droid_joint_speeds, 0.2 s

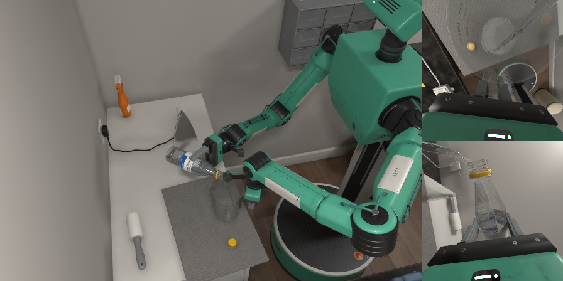R joints 28 3 -35 94 0 -24 112, 724 66 265, 85 52 4, 0 -8 100, 59. L joints 95 44 -108 109 -92 74 -143, 549 204 172, 0 -1 -100, -45 -89 0, 22. Torso joints 739. Camera 821 832 1237, -14 -66 -74, -98 22 -1

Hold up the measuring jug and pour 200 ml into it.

[0.00, 0.00, -0.01, 0.01, -0.03, 0.00, -0.04, 0.52, 0.00, 0.00, 0.00, 0.00, 0.00, 0.00, 0.00, 0.88, 0.000]
